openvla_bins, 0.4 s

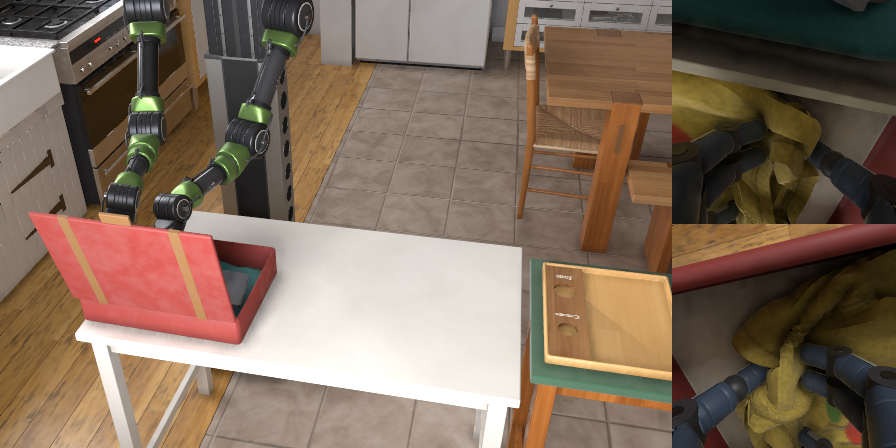R -548 162 1909, 12 87 48, 34 -49 80, 25, tips 0 -21 143, 12 20 145, -12 20 145. L -450 183 1876, -13 84 53, -11 52 -85, 26, tips 0 22 144, 12 -21 146, -12 -20 146. Base. Camera 1232, -1 -83 -56

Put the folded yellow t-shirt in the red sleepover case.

128 128 128 128 128 128 39 128 125 130 128 129 129 128 129 129 128 128 128 128 128 128 40 128 131 129 128 126 130 128 127 129 128 128 128
